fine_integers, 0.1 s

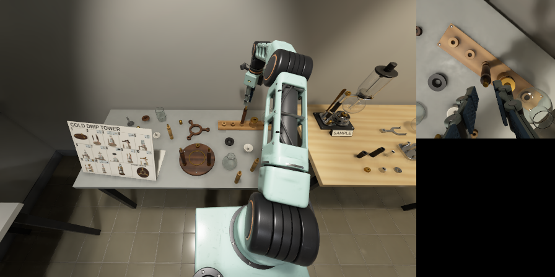R 695 -120 945, -1 0 -100, 77 -64 -1, 28. Base. Camera -8 132 1575, 58 -2 -82, -4 -100 0
69491,-11996,94540,-28437,-13278,128,2765,0,0,0

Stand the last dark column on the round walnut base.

69595,-11900,92940,-28451,-13286,109,2766,2,0,0
